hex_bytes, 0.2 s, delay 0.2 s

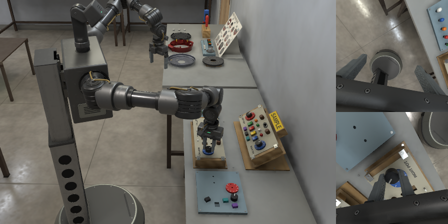R 196 969 1187, 0 100 0, -91 0 41, 30. L -52 801 1764, 0 100 0, 71 0 -70, 110. Camera 1069, 0 54 84, 100 0 0

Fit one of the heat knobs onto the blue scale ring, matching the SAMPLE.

7B48418338007FD945FCE800801800800800800000
